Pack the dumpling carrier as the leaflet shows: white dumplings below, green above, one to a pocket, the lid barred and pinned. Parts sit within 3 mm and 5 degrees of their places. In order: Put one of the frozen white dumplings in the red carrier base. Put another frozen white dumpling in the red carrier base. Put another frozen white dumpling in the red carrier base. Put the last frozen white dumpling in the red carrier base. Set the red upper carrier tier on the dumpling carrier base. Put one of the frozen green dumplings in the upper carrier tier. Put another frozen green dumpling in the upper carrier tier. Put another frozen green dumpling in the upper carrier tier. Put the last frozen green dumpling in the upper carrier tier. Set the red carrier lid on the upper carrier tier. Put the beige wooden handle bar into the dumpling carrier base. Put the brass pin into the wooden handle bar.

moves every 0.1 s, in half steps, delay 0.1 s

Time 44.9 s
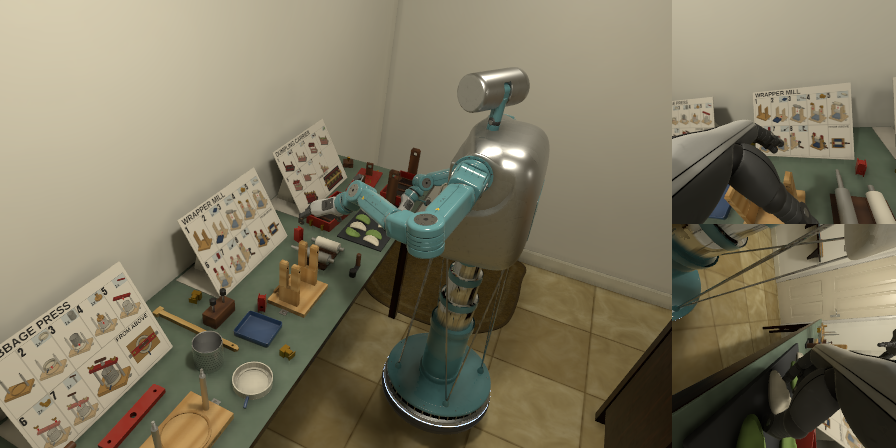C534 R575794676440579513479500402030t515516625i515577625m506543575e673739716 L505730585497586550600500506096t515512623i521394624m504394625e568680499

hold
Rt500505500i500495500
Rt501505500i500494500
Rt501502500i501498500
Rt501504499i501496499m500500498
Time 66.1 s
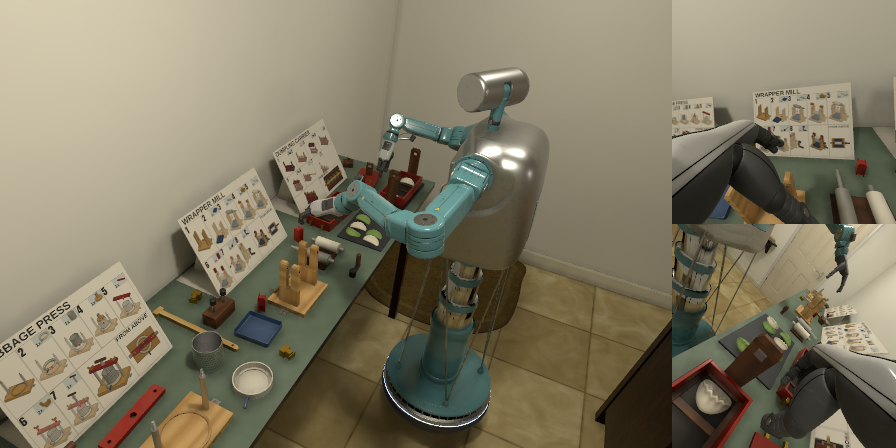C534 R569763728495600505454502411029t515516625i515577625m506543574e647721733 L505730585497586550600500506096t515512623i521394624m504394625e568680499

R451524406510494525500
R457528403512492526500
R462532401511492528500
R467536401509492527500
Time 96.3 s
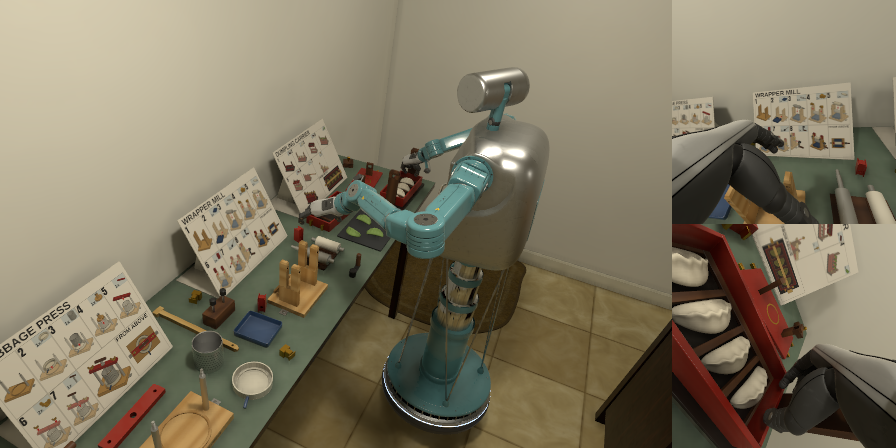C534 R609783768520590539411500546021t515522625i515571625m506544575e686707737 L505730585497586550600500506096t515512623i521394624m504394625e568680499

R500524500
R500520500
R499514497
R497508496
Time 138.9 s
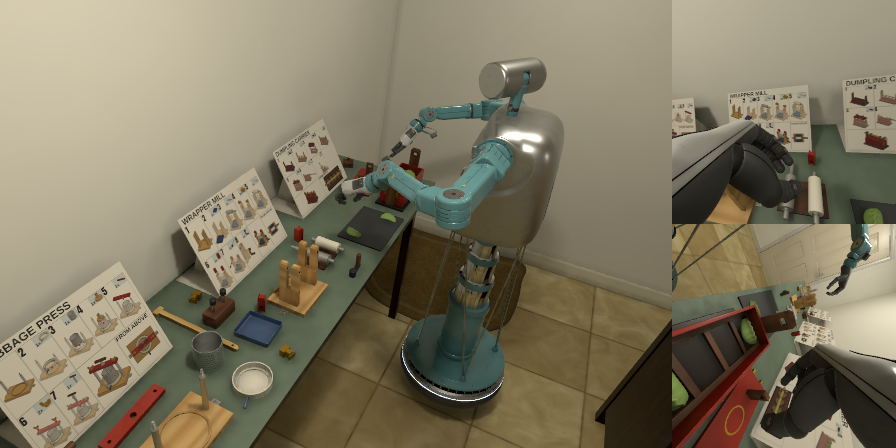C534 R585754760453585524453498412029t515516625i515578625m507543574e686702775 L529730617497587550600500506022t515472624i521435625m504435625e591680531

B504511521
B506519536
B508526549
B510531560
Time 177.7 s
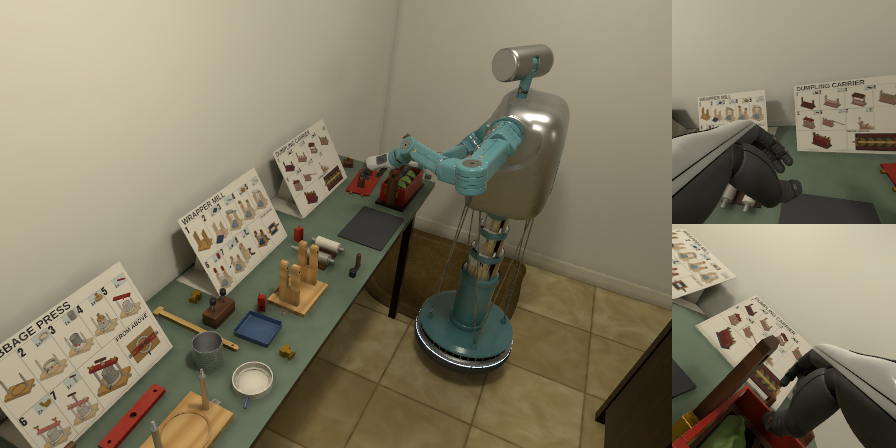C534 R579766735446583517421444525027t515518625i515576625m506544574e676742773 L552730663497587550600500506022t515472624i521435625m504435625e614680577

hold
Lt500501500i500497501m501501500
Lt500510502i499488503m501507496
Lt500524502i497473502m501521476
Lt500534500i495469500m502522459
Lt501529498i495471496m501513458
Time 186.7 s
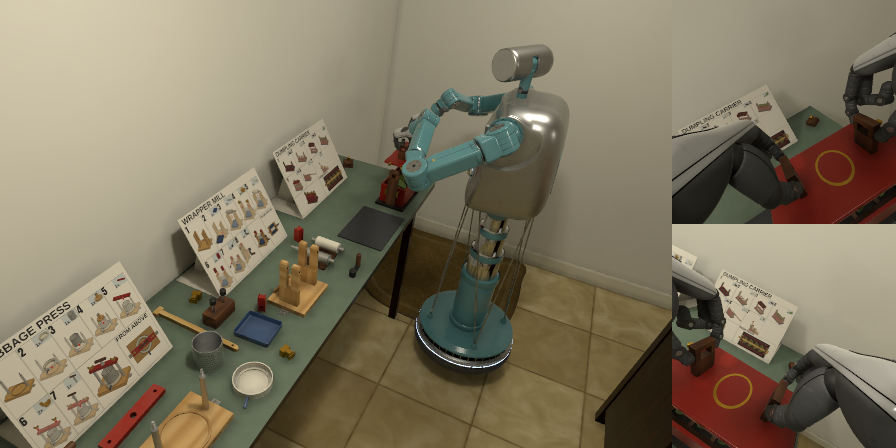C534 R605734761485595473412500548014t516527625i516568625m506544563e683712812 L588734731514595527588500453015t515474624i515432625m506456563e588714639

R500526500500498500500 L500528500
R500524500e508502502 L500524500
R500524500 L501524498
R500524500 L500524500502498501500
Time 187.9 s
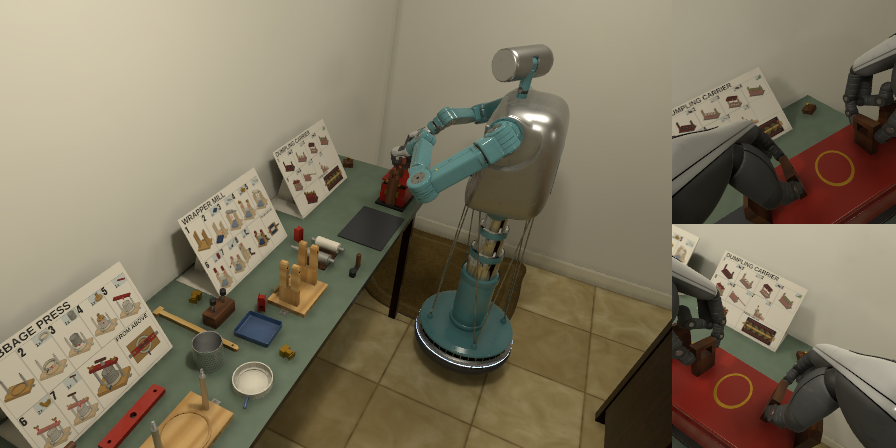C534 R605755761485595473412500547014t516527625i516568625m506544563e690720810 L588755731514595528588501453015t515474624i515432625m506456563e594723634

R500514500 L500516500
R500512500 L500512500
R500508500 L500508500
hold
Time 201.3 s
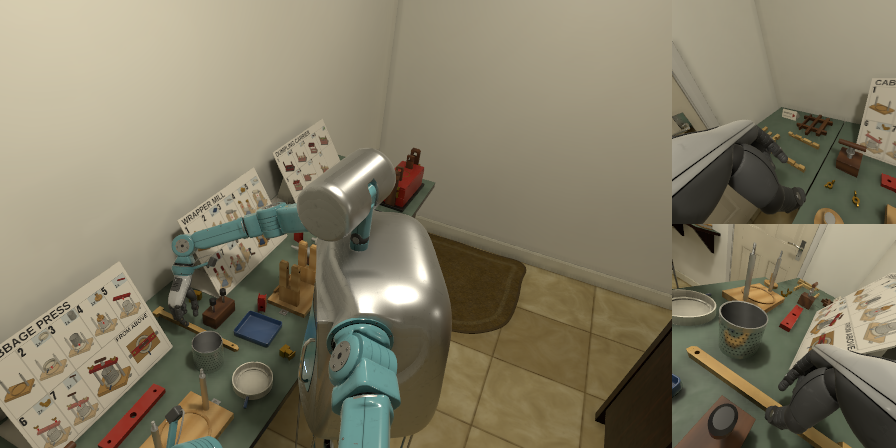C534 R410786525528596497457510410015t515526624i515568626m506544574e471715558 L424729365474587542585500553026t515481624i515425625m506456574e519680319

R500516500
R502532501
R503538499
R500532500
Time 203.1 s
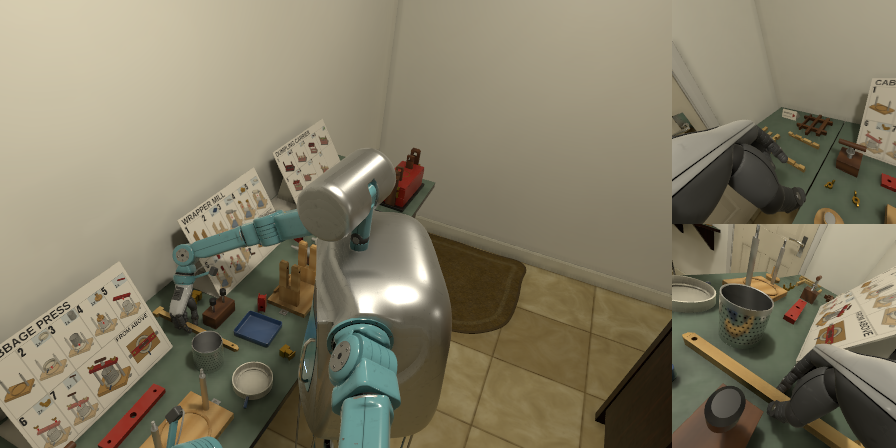C534 R410795525527596497457510410005t515531625i516560626m506544574e469719553 L424729365474587542585500553026t515481624i515425625m506456574e519680319

Rt501513496i502487496
Rt501514496i502488496m500500497
Rt501512497i502489497m500500497
Rt501513496i502488496m500500497
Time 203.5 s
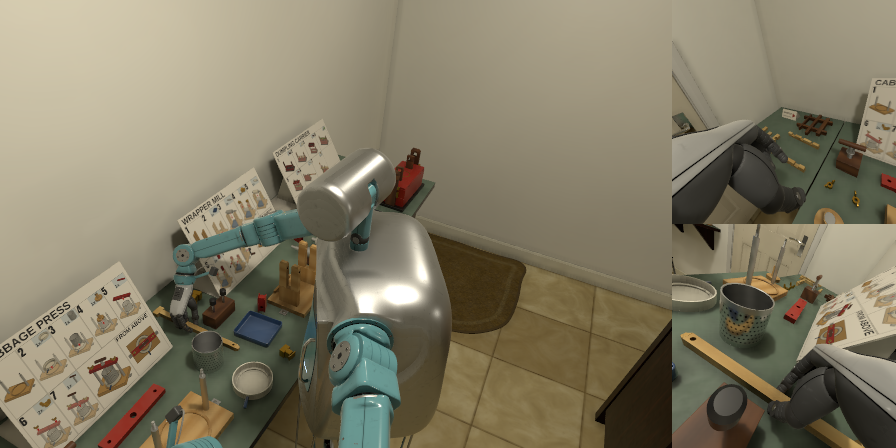C534 R411795525528596497457510410004t515532624i516558625m506544571e469719553 L424729365474587542585500553026t515481624i515425625m506456574e519680319

Rm500500497
Rm500500497
Rm500500497
hold
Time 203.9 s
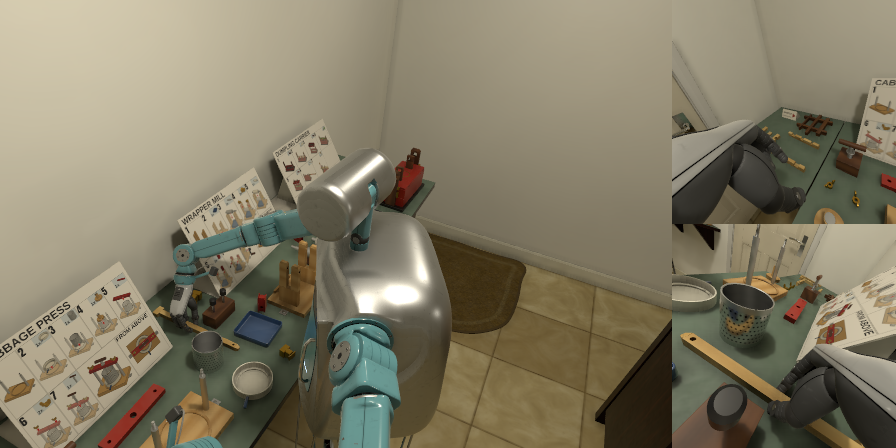C534 R411795525528596497457510410004t515532624i516558625m507544567e469719553 L424729365474587542585500553026t515481624i515425625m506456574e519680319

R500498500m500500497
R502488501
R502468501t501511497i502490497m500500497
R503448499t501507498i501494498m500501498
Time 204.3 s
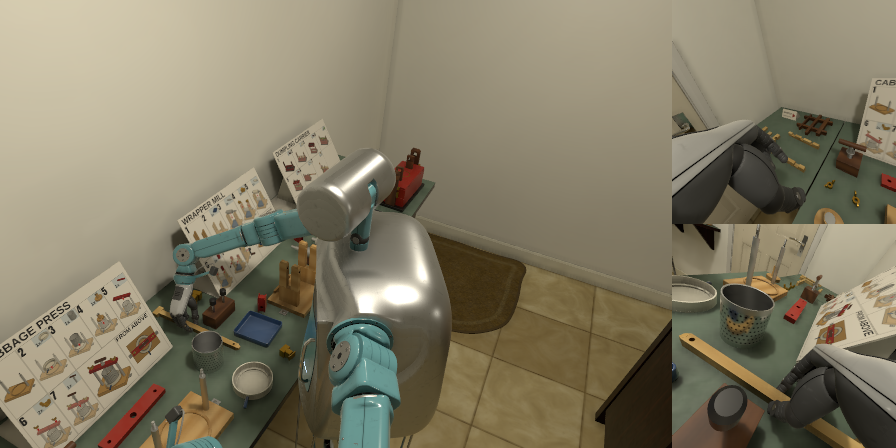C534 R411793525528596498457510410004t515533624i516558626m507544564e470718555 L423729365474587542585500553026t515481624i515425625m506456574e519680319

R512428499500506500500t501505498i501495498m500501500
R529412501500516500500t501507498i500493497m500500501e545458576
R546404507500526500500t501508498i501491497e561446589
R557404515498534499500t501510498i501490497m500500499
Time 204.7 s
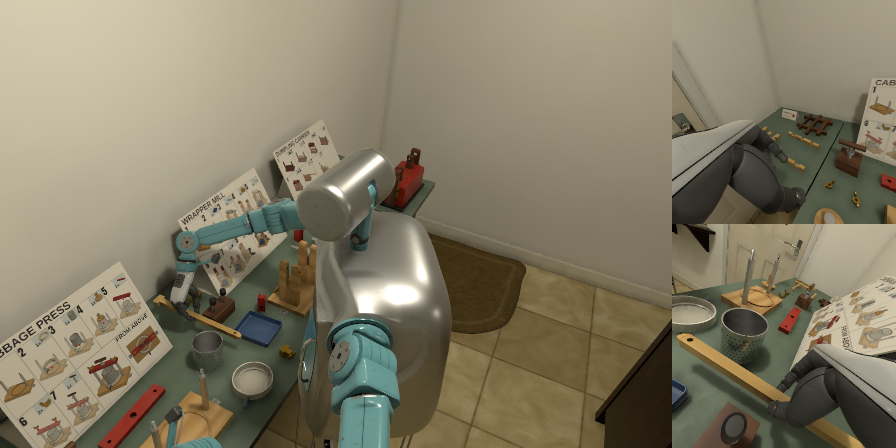C534 R413780525527596497452510413005t515532624i516559625m507545564e476713565 L423729365474587542585500553026t515481624i515425625m506456574e519680319

R563408522498540499500t501511497i502489497
R564412530498544499500t501512497i502488496
R564418541498546499500t501512496i502487495
R565422553498548499500
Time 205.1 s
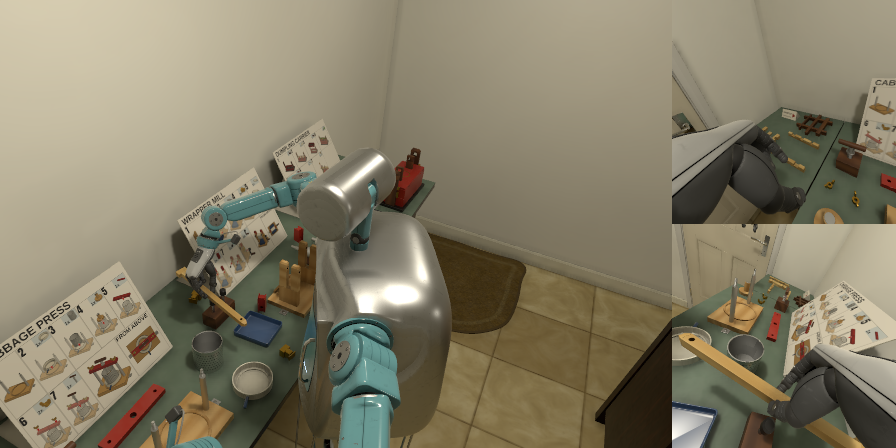C534 R428758531524596488427510433004t515533624i516559626m507545563e498694585 L423729365474587542585500553026t515481624i515425625m506456574e519680319

R562430564498548499500
R555440577499546497500
R547452590499546497500
R535466600498544499500
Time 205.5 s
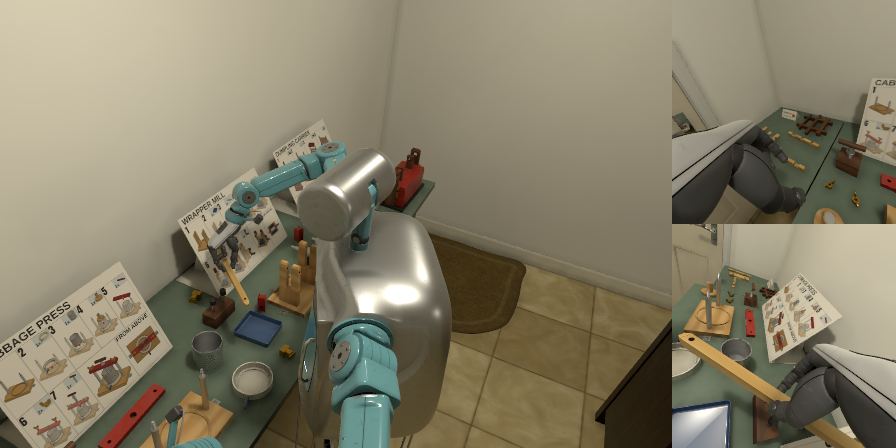C534 R440744545519596480408510462004t515533624i516558625m507545563e518672590 L424729365474587542585500553026t515481624i515425625m506456574e519680319

R522480607500542500500e560444492
R510494610500538500500
R500504598500530500500
R495512578501520498500t502511497i502490497
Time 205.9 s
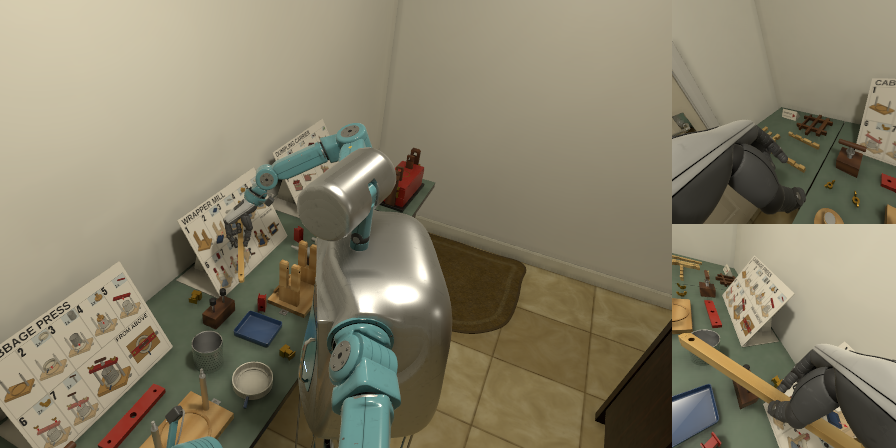C534 R444740564513596475401510488004t515533624i516558625m507545563e527664589 L424729365474587542585500553026t515481624i515425625m506456574e519679319

R493510550501510498500t502512496i502488496
R496506522500504500500t502511497i502490497
Rt501506498i501493498
Rt501505499i501494498m500500501
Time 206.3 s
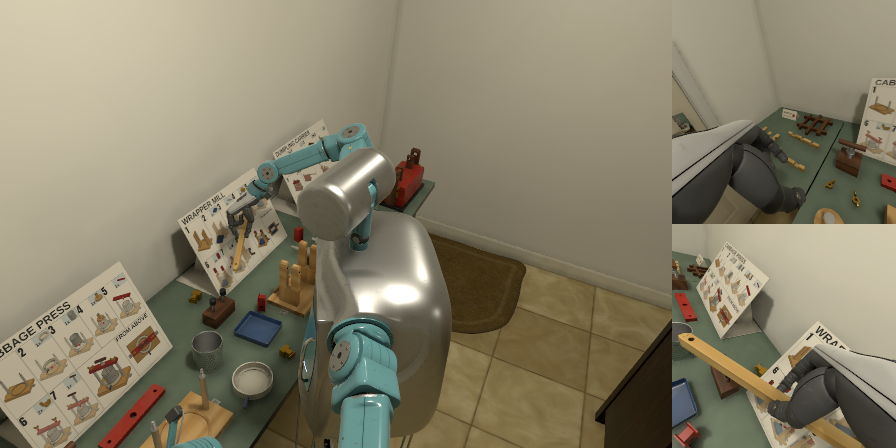C534 R443742576510596474401510498004t516533624i516559625m507545563e527665589 L423729365474587542585500553026t515481624i515425625m506456574e519680319

hold
Rm500499502 B500499500
B499495498
B497490497
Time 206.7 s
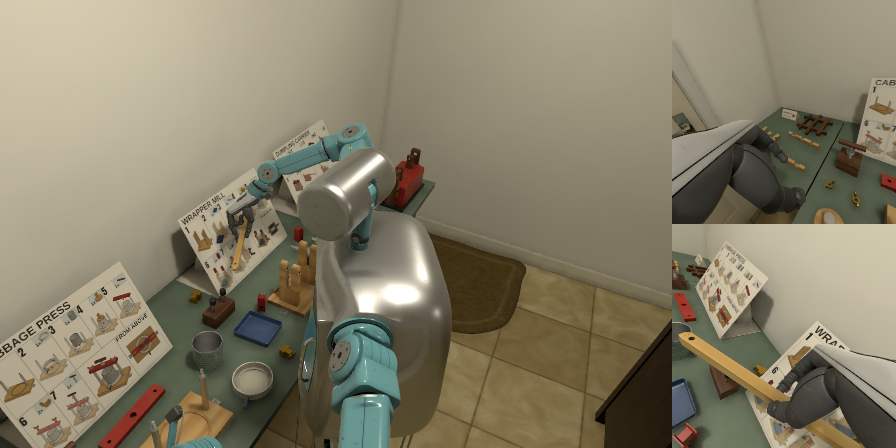C534 R443742576510596474401510498005t516532624i516559625m507545564e527665590 L423729365474587542585500553026t515481624i515425625m506456574e519680320

R501500503 B496485495
B495479493
B493474492
Rt501507498i501493498 B492470490
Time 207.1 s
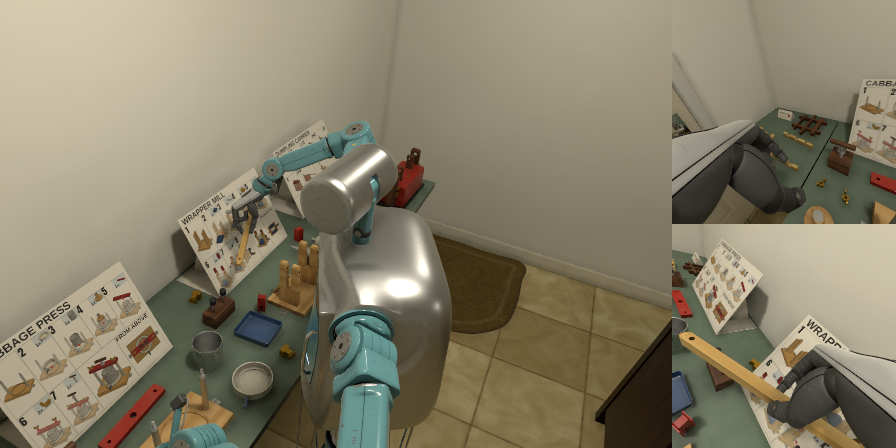C534 R446742583510596474401510499004t516532624i516559625m507544565e531665596 L424729373474587543586500551026t515481624i515425625m506456574e519680326

Rt501509498i501492498m500501499 B491466489
Rt501510497i501491497 B490461487
Rt501511497i501489497 B489456486
Rt501512497i502487496m500500499 B488452484
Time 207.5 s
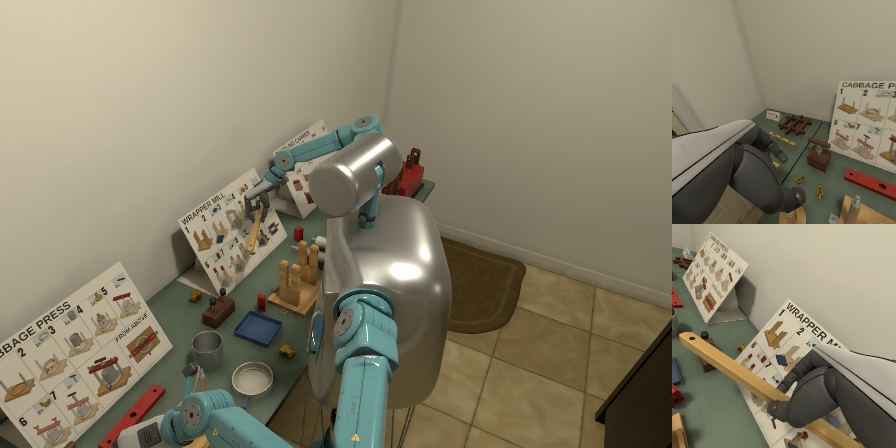C534 R454742601509596474401510502004t516533624i516559626m507545564e539665611 L424730392476587544587500548026t515481624i515425625m506456574e518680341

Rt501512496 B486449483
Ri502487495 B485446482
B485443482
B484440481
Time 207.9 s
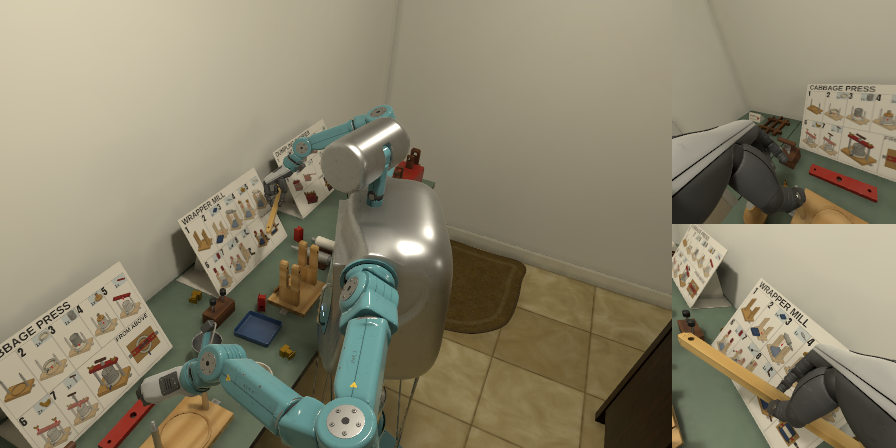C534 R469742631507596473401510508004t516533624i516559626m507545563e556665639 L427729424478587545590500543026t515481624i515425625m506456574e518680372

B483437479
B482434478
B482433478
B482432478
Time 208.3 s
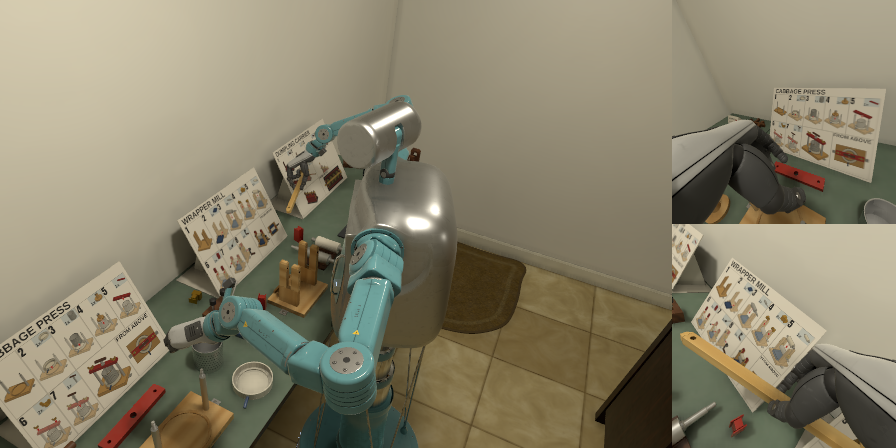C534 R488742664506596473402510515004t516533624i516559625m507545563e576665666 L433729459481587546593500537026t515481624i515425625m506456574e519680402

B481431477
B481430477
B481429477
B481429477
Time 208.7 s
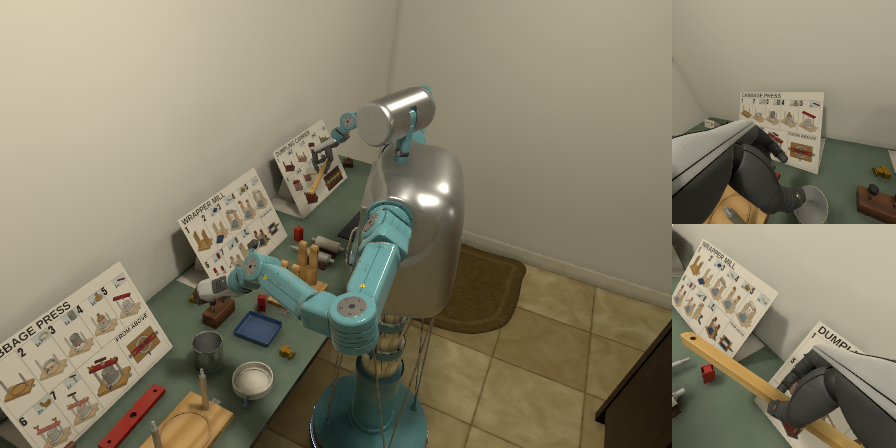C534 R510742698504596472403510521004t516533624i516559625m507545563e598665694 L441729498485587547595500531026t515481624i515425625m506456574e524680434

B481430477
B481431477
B481432477
B482433478
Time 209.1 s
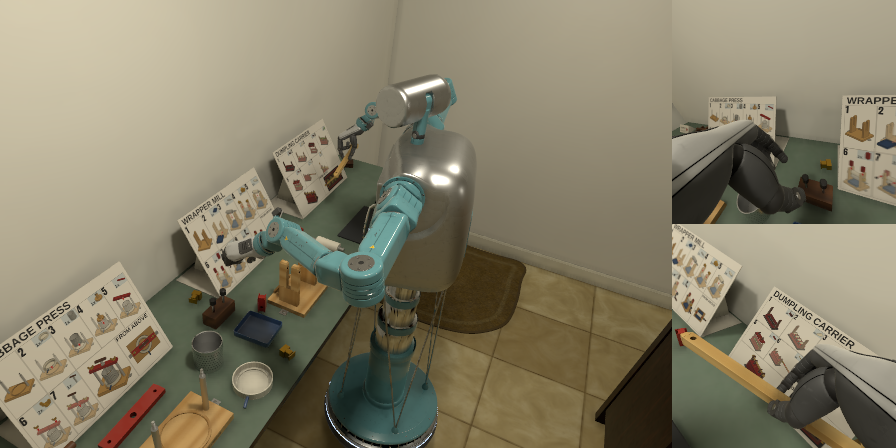C534 R532742726502596472404510527004t516533624i516559625m507545563e617665713 L450729531488587548597500525026t515481624i515425625m506456574e528680458

B483435479
B483438480
B484441481
B485443481
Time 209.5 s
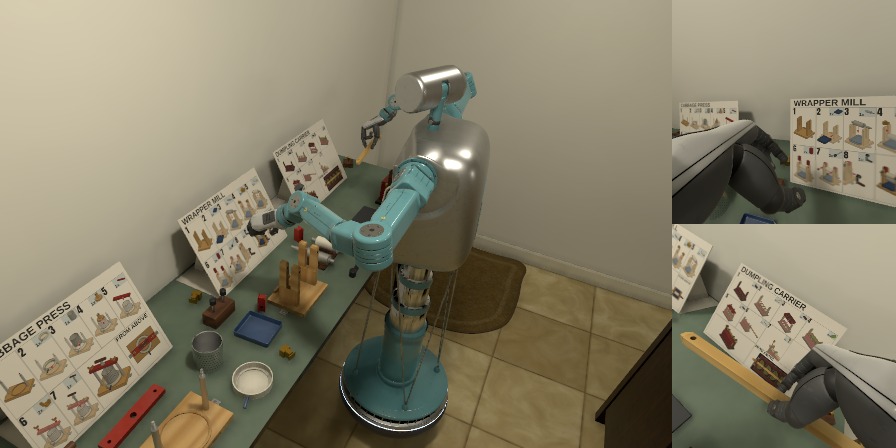C534 R561742758500596472407510534004t516533624i516559625m507545563e647665741 L465729569491587549598500517026t515481624i515425625m506456574e538680494

B486446482
B487450484
B488454485
B489458486
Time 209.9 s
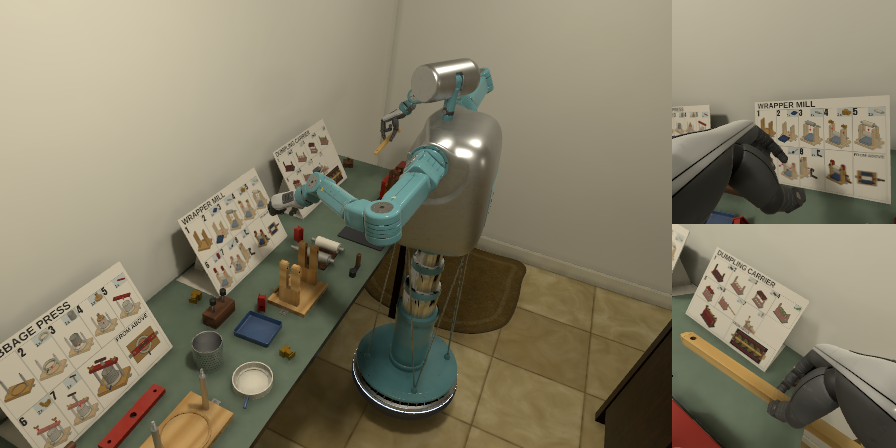C534 R580742777499596472408510539004t516533624i516559625m507545563e662665754 L475729593493587549599500513026t515481624i515425625m506456574e543680511

B490462487
B491467489
B492471491
B494476492
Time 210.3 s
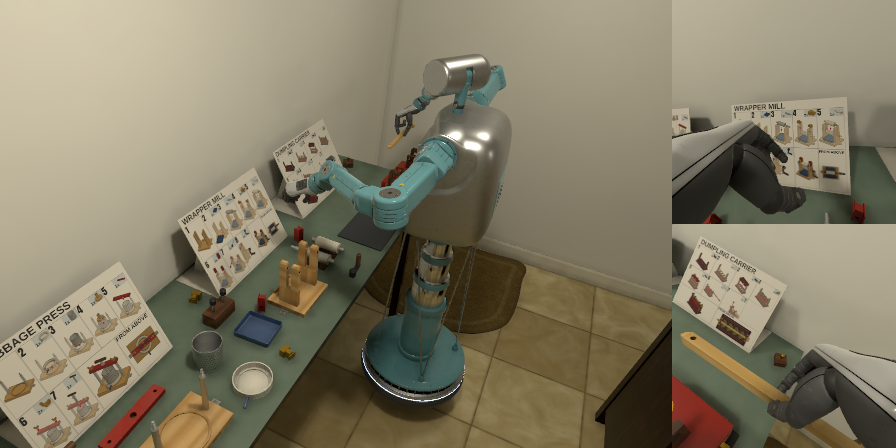C534 R598742794497596472410510543004t516533624i516559625m507545563e681665768 L486729614496587550600500508026t515481624i515425625m506456574e551680531

B495481494
B497486496
B498491497
hold
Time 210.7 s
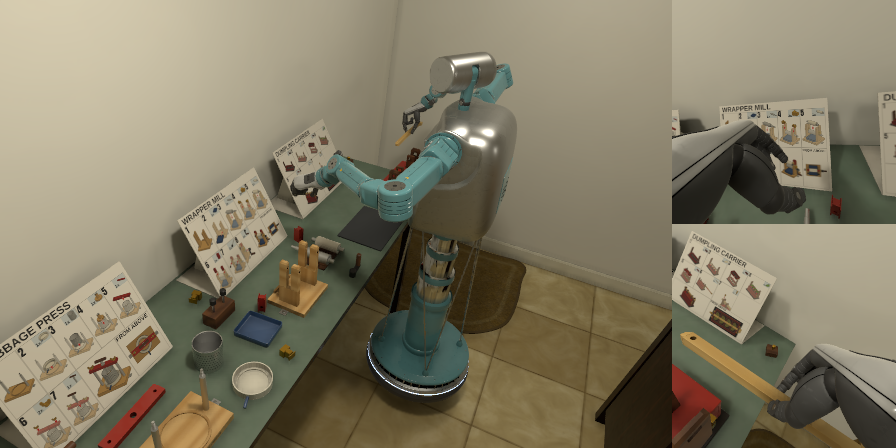C534 R606742800497596472411510544004t516533624i516559625m507545563e687665773 L490729623496587550600500507026t515481624i515425625m506456574e553680538

hold
hold
hold
hold
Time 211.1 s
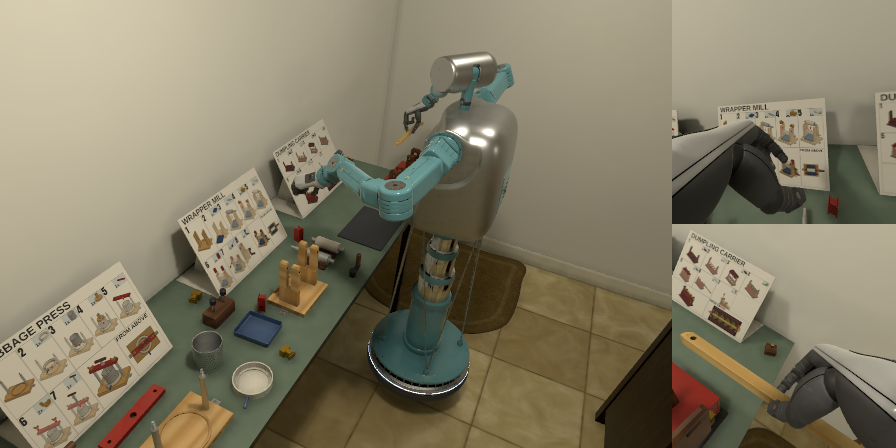C534 R606742800497596472411510544004t516533624i516559625m507545563e687665772 L490729623497587550600500507026t515481624i515425625m506456574e553680538

R501508521
R504516542
R514530565
R530540578
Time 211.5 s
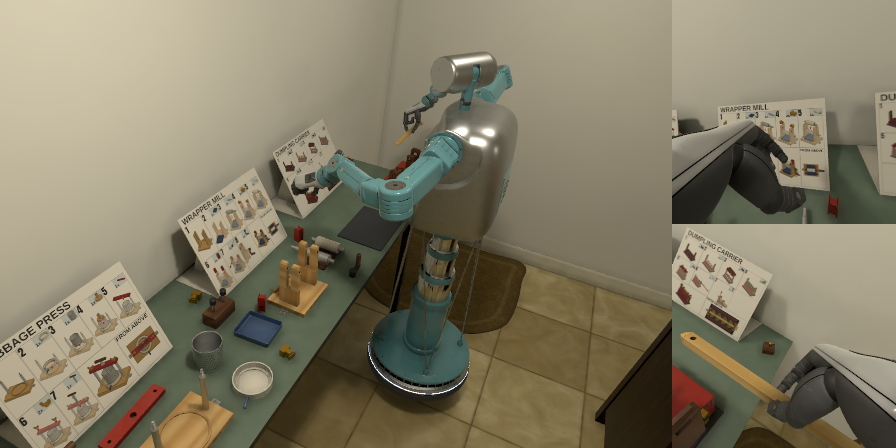C534 R607744804497596472411510544004t516533624i516559625m507545563e686667774 L490729623497587550600500507026t515481624i515425625m506456574e553680538

R555546574
R576546558
R590542530
R593532502
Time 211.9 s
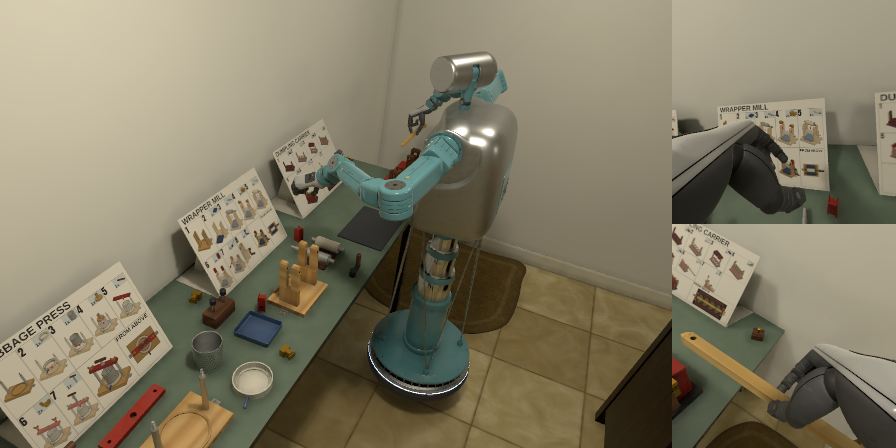C534 R620754820497596472411510544004t516533624i516559625m507545563e684673776 L490729623497587550600500507026t515481624i515425625m506456574e554680538

R577520485t501510497i502489497
R552510477t500506498i501493498
R526504484t500505499i501495499
R508500493i501494498m500500501
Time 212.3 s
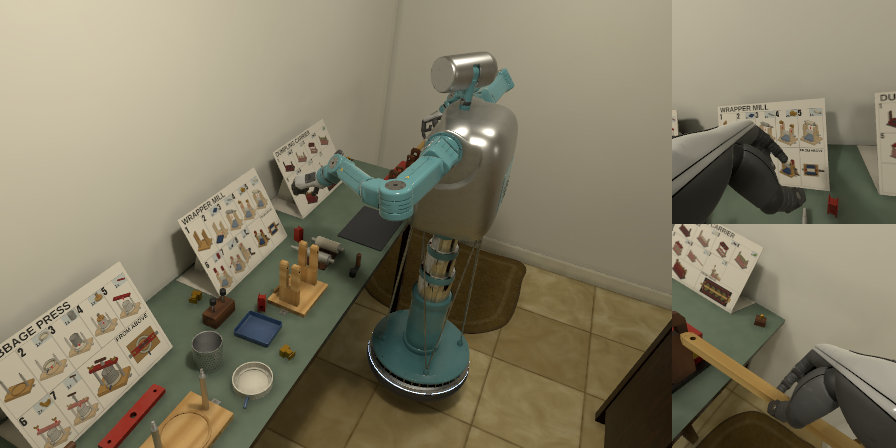C534 R634758817497596472411510545004t515532624i516559626m507545563e689669772 L490729623497587550600500507026t515481624i515425625m506456574e554680538

Rm500500502
hold
hold
hold
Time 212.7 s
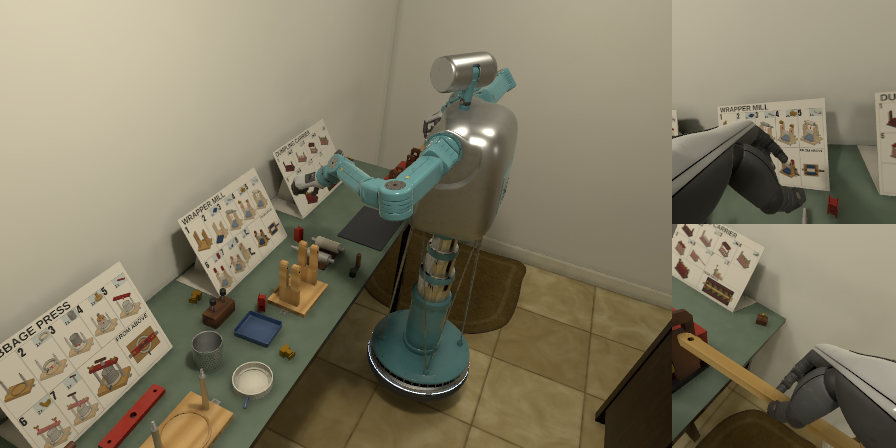C534 R634758817497596472411510544005t515532624i516559626m507545564e689669772 L490729623497587550600500507026t515481624i515425625m506456574e553680538

hold
R498500499
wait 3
R496498494504504502500e513502491
R495498488506508505500
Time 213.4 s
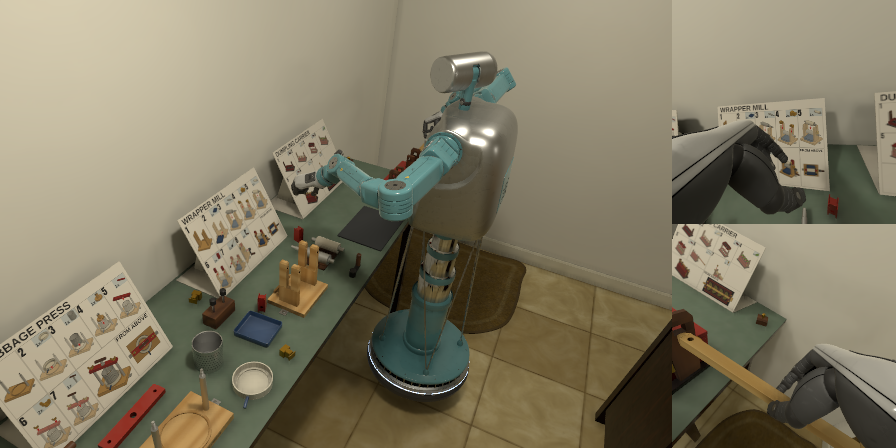C534 R634758816497596472411510544005t515532624i516559626m507545565e689669772 L490729623497587550600500507026t515481624i515425625m506456574e553680538

R492498485506508505500
R493498483503504504500
R489498481
R488498479t501507498
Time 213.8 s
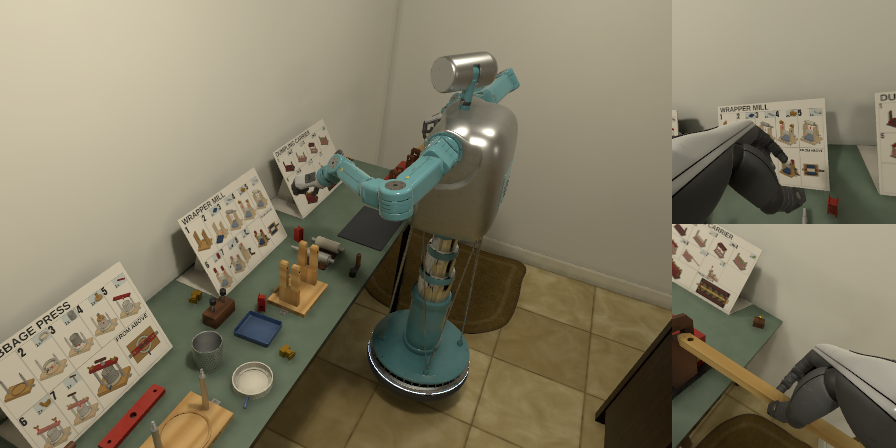C534 R632758813493597476413506549005t515532624i516559626m507545565e692668769 L490729623497587550600500507026t515481624i515425625m506456574e553680538

R487500476t501508498i501493498
R487500473t501510497i501491497m500500499
R483500467t501511497i501490497
R480500463t502512496i502489496m500500498
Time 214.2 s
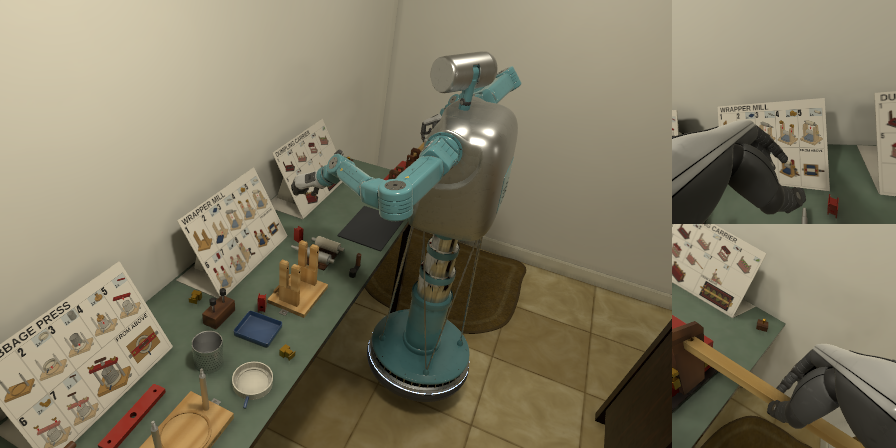C534 R629758808493597476413505549004t515533624i516559626m507545564e693666769 L490729623497587550600500507026t515481624i515425625m506456574e553680538

R480498463t501513496i502487496
R482500464
R483500467
R482500469
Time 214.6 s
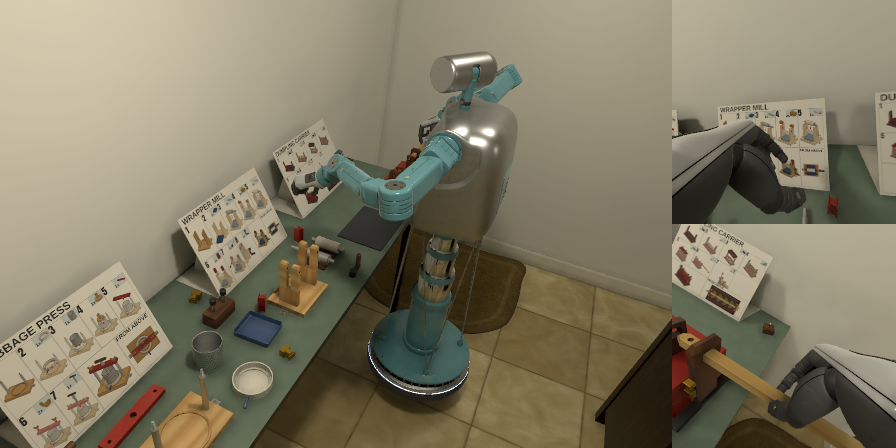C534 R625758800493597476413505549004t515533624i516559626m507545563e692663768 L490729623497587550600500507026t515481624i515425625m506456574e553680538

R481500466
R479500461
R474498453
R472498448
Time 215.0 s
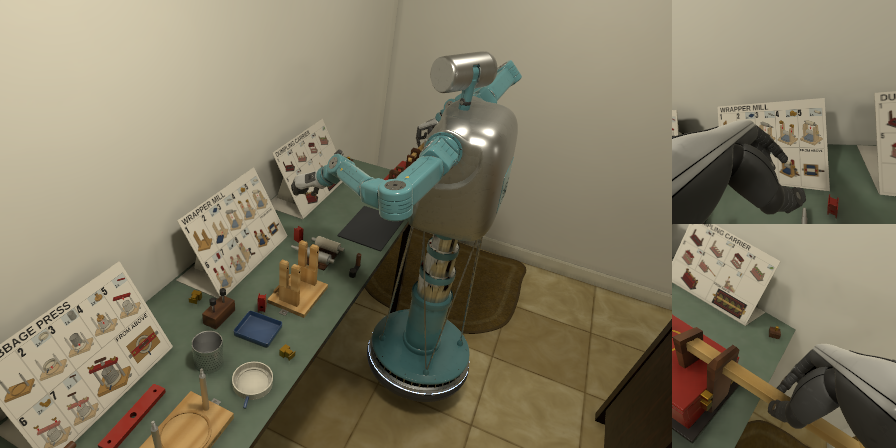C534 R622758793493597476413506549004t515533624i516559626m507545563e691660769 L490729623497587550600500507026t515481624i515425625m506456574e553680538

R472500448
R474500453
R480500463
R487500473
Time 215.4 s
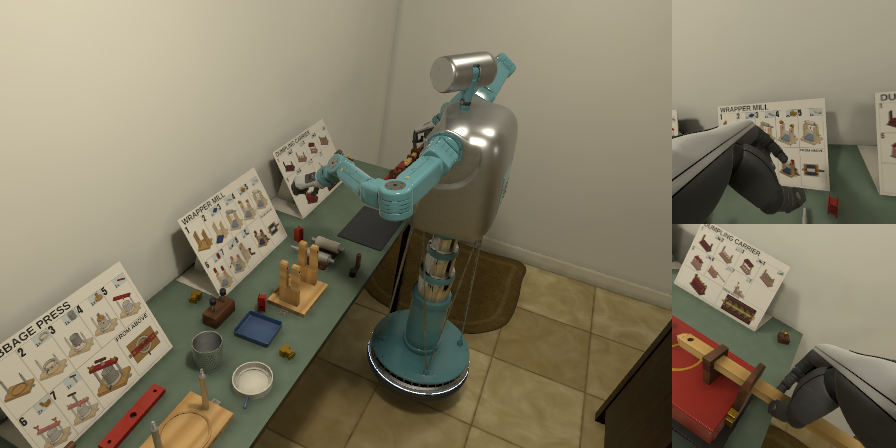C534 R615758782493597476413506549004t515533624i516559626m507545563e681652772 L490729623497587550600500507026t515481624i515425625m506456574e553680538

R492500485
hold
hold
R500500500
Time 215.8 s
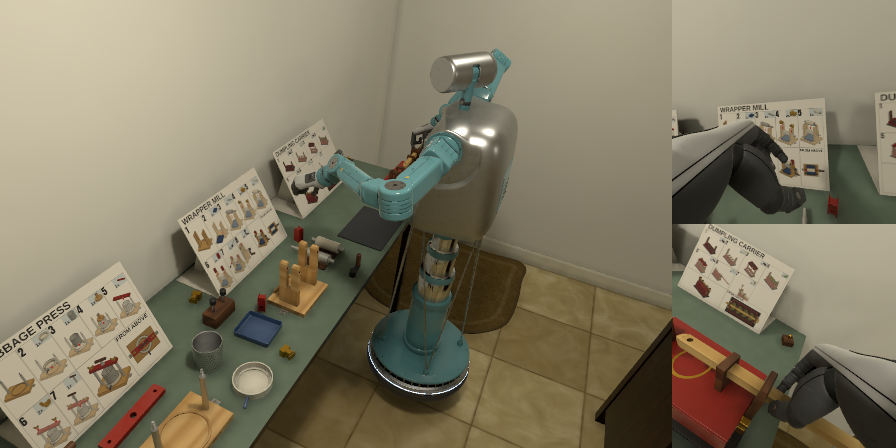C534 R614758779493597476413505549004t515533624i516559626m507545563e678651773 L490729623497587550600500507026t515481624i515425625m506456574e553680538

Rt502509498i502490497
Rt501503499i501497499
Rt500499500i500501500
Ri499501500
Rt499498500i499502500
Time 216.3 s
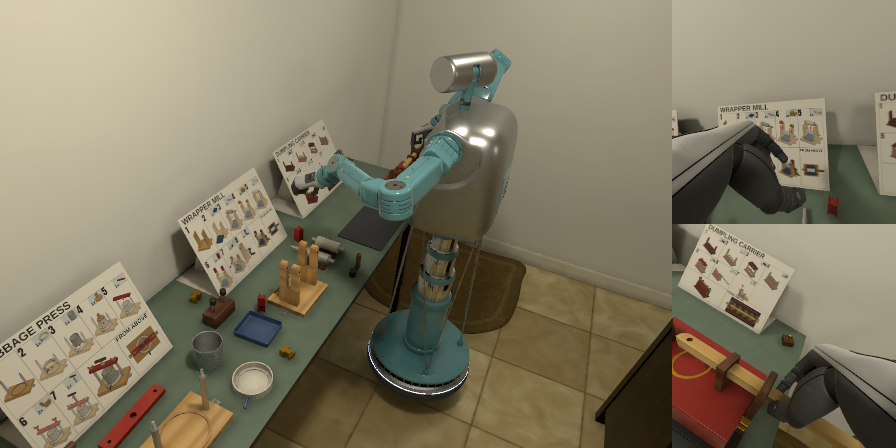C534 R614758779493597476413506548006t515532624i516560626m507545563e678651773 L490729623497587550600500507026t515481624i515425625m506456574e553680538

Rt500498500i500502500
Rt500494500i500507500m500500502
Ri500506499
Rt500497500m500499507
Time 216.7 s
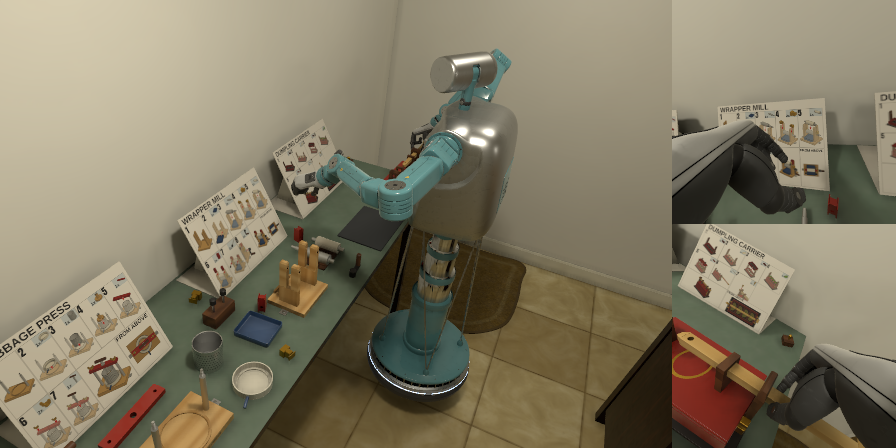C534 R614758779493597476413506548010t515529624i516563626m507545563e679651773 L490729623497587550600500507026t515481624i515425625m506456574e553680538

Rm500499504
R500498500t500501500m499500506
R502482501i499499500m499500502
R504466506t500503500i500498500m499500506
